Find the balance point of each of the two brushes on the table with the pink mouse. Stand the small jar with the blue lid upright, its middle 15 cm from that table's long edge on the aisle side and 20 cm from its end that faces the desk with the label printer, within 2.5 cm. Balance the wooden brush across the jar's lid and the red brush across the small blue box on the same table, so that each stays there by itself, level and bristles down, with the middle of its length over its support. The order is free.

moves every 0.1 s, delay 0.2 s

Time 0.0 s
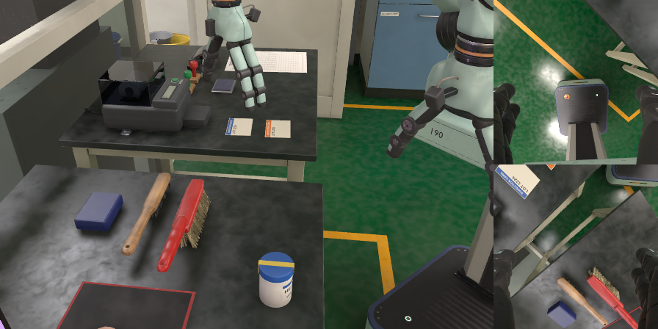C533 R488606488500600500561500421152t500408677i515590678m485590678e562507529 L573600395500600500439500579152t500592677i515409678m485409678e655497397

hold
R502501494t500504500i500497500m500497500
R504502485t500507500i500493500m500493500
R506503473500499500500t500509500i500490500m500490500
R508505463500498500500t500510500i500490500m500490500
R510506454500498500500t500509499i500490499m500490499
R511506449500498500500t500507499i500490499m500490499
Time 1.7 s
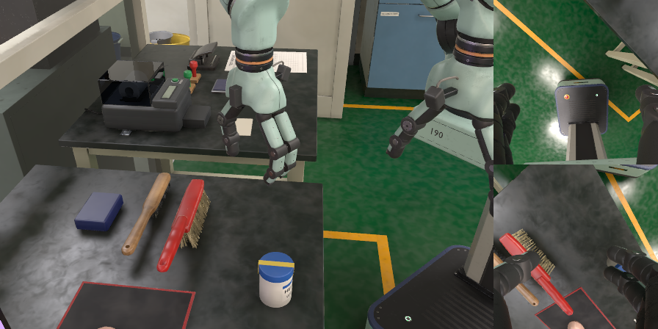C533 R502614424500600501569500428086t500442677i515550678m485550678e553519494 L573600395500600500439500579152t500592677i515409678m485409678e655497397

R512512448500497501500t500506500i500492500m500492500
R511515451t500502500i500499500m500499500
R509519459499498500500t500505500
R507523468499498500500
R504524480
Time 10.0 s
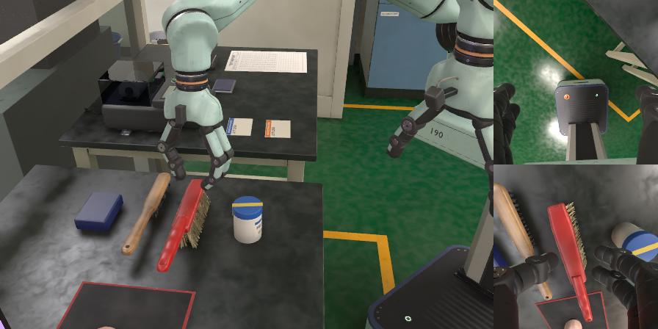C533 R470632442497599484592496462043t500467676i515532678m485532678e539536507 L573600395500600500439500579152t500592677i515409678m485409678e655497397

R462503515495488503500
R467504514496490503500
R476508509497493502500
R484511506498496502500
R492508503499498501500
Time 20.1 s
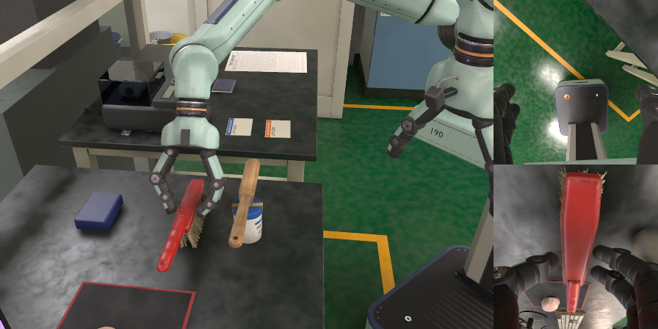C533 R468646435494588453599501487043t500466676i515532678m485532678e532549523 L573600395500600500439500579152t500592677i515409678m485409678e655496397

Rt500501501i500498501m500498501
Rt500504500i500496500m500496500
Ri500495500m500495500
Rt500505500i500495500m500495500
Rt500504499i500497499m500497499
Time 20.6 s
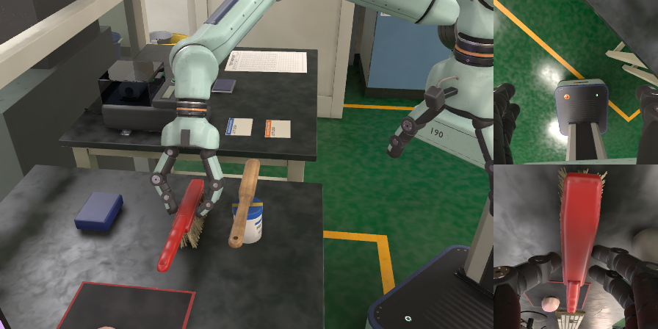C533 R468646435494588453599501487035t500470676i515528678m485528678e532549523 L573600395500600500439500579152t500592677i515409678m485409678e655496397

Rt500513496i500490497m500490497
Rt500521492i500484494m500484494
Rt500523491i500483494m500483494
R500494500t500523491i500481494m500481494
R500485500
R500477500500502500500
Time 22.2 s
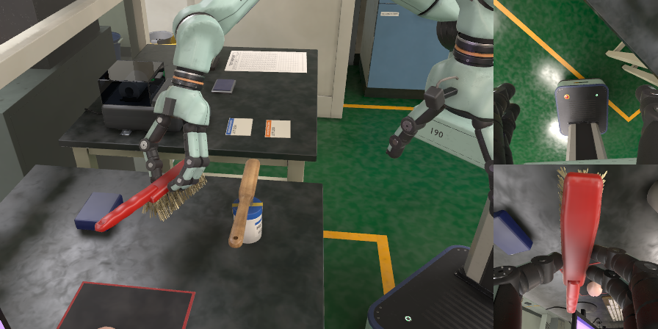C533 R457630438474588461582500443030t500473676i515526678m485525678e539534516 L573600396500600500439500579152t500592677i515409678m485409678e655496397

R483499503500519501500
R484499503500519500500
R484499503500518500500
R484499503501518501500
R483499503501519501500
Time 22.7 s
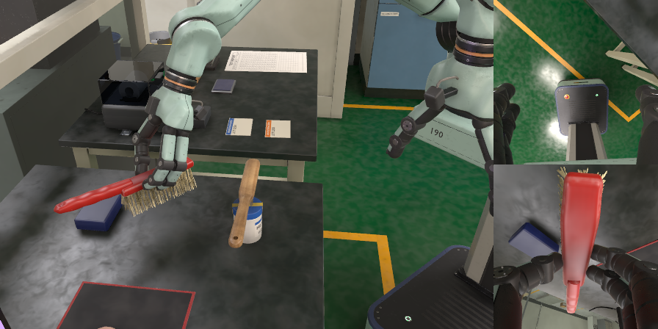C533 R449630440463588471561500420030t500473676i515526678m485525678e540533507 L573600396500600500439500579152t500592677i515409678m485409678e655496397

R483499503500519500500
R482499503500519500500
R481499503501519501500
R481500503501519501500
R480500503501519500500
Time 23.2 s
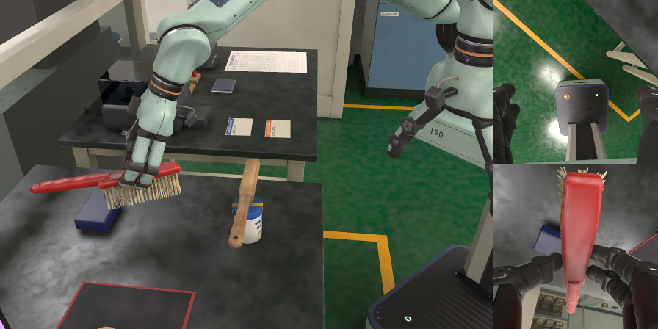C533 R439630442456589486530500405030t500473676i515526678m485525678e540537495 L573600395500600500439500579152t500592677i515409678m485409678e655496397

R478501504500519500500
R479503504500517501500
R483507503501514501500
R489507502501510501500
R495504501500505501500
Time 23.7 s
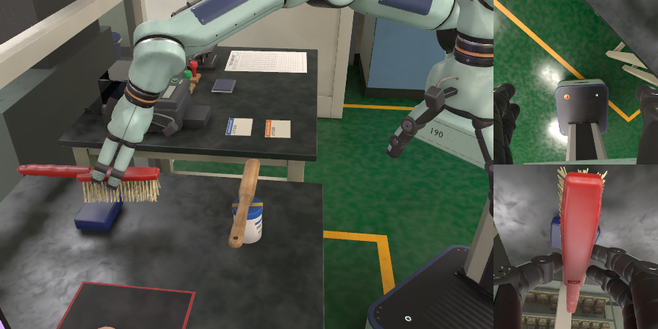C533 R427631445454589503494500400030t500473676i515526678m485525678e537556481 L573600395500600500439500579152t500592677i515409678m485409678e655496397

R498499500500502501500
hold
hold
R500506500
R501512500500499501500
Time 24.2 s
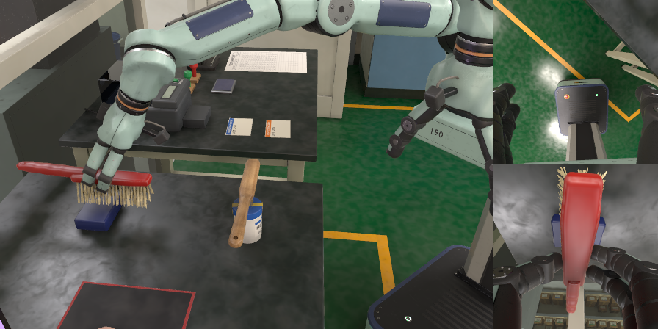C533 R425633445454588507487501401030t500473676i515526678m485525678e537561479 L573600396500600500439500579152t500592677i515409678m485409678e655496397

R501514499
R500510499t500517494i500486496m500486496
R500506499t500506499i500495499m500495499
Rt500499500i500501500m500501500
hold
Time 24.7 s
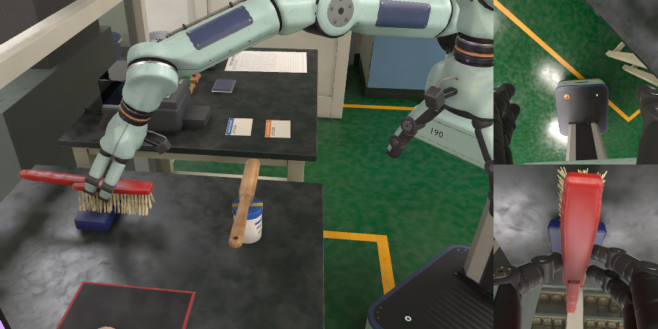C533 R425639444453588507488501401030t500473676i515526678m485526678e536562479 L573600395500600500439500579152t500592677i515409678m485409678e655497397

Ri500501500m500501500
Rt500500499i500501500m500501500
Rt500498500i500503500m500503500
Rt500493500i500507500m500508500
Rt500492501i500507500
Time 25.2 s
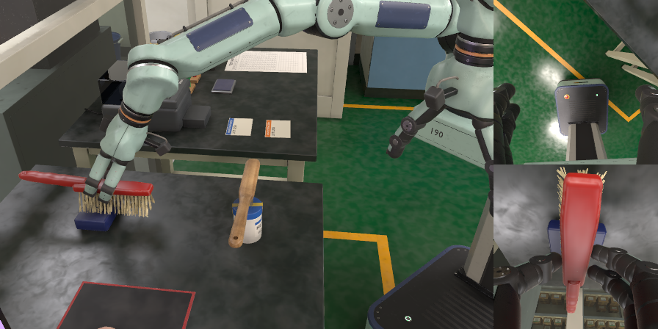C533 R425639444453588507488501401034t500471676i515528678m485528678e536562479 L573600395500600500439500579152t500592677i515409678m485409678e655496397

Rt500495500
hold
hold
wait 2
R500492500
R500483500
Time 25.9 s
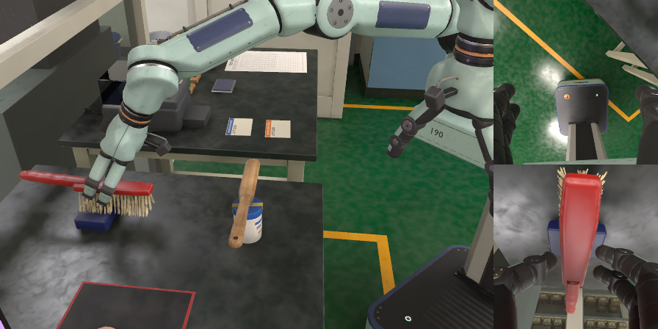C533 R425639444453588506488501401049t500463676i515535678m485535678e536562479 L573600395500600500439500579152t500592677i515409678m485409678e655496397

R500472500
R502465501t500498501i500502500m500502500
R507459504t500495501i500505500m500505500
R514457507t500492500i500509500m500508500
R520462511t500490500i500511500m500510500
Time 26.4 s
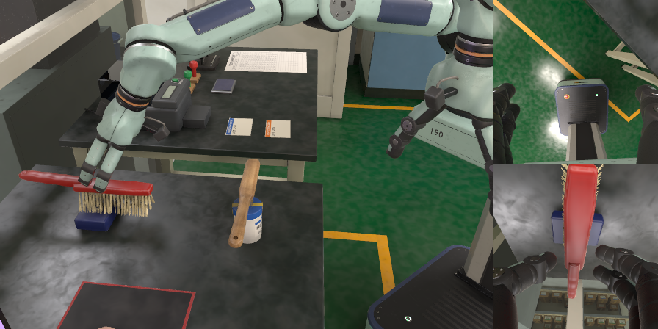C533 R425629444453588506488501401050t500463676i515536678m485536678e537558479 L573600395500600500439500579152t500592677i515409678m485409678e655496397

R524470513t500489500i500511500m500511500
R525478515
R524482513
R521487511e512474516
R517490509e510481513
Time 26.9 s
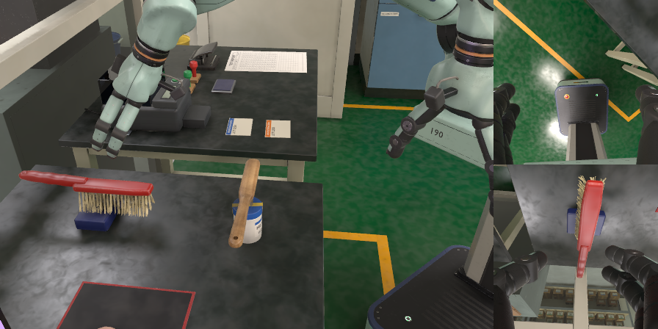C533 R436611450452588506488500401077t500449677i515549678m485549678e546532487 L573600395500600500439500579152t500592677i515409678m485409678e655497397

R510495506
hold
hold
hold
R500500501
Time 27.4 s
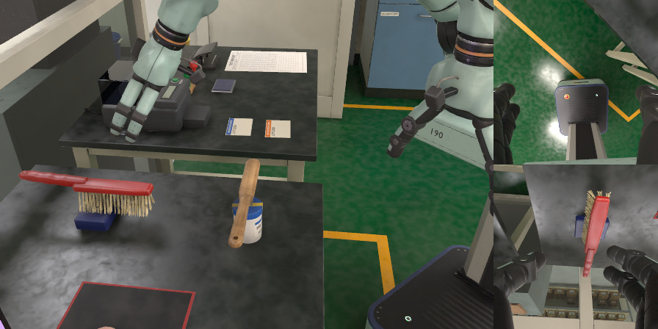C533 R443606454453588506488500401080t500448677i515550678m485550678e551523492 L573600396500600500439500579152t500592677i515409678m485409678e655497397

hold
hold
hold
hold
hold
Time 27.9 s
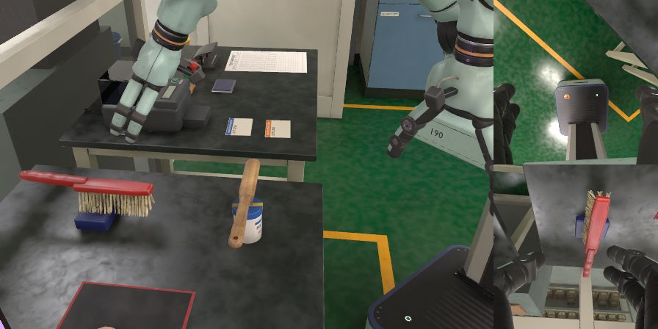C533 R443606454453588506488501401080t500448677i515550678m485550678e550523492 L573600395500600500439500579152t500592677i515409678m485409678e655497397

hold
hold
hold
hold
hold
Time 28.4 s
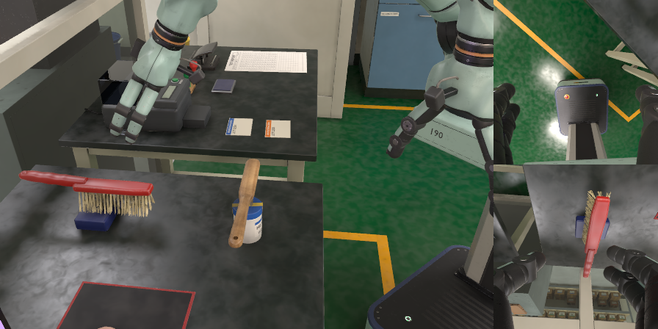C533 R443606454453588506488501401080t500448677i515550678m485550678e550523492 L573600395500600500439500579152t500592677i515409678m485409678e655497397

done
